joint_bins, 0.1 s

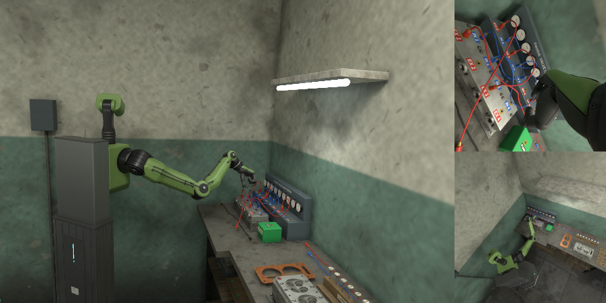R joints 46 42 77 -93 0, 563 -577 1025, -22 -39 -89, 84 -54 3, 14, tips 17 27 107, 17 68 108, 7 44 74, -10 40 66. Torso joints 666. Base. Camera -1044 -1100 1513, 91 39 -16, 40 -92 5

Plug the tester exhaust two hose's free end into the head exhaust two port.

128 128 128 128 128 39 128 128 128 128 128 128 128 128 128 128 128 128 128 128 128 134
